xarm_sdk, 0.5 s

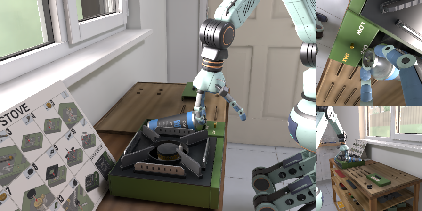R 360 367 114, 11 0 -99, 99 -1 11, 90, tips 0 -112 126, 23 5 150, -23 5 150. Base. Camera 292 1243 497, 22 -90 -37, -97 -22 -3
arm.set_servo_cartesian([359.6, 366.7, 113.8, 173.7, -0.2, 89.3])
arm.set_gripper_position(537)
arm.move_thumb(0.0, -111.9, 126.0)
arm.move_index(22.9, 4.7, 150.5)
arm.move_middle(-22.9, 4.9, 149.8)
base.move(0.0, 0.0, 0.0)

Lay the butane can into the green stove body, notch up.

arm.set_servo_cartesian([357.6, 367.2, 111.8, 173.7, -0.2, 89.3])
arm.set_gripper_position(631)
arm.move_thumb(0.0, -111.6, 125.6)
arm.move_index(36.3, 12.8, 151.5)
arm.move_middle(-35.4, 12.3, 150.3)
base.move(0.0, -0.1, 0.0)
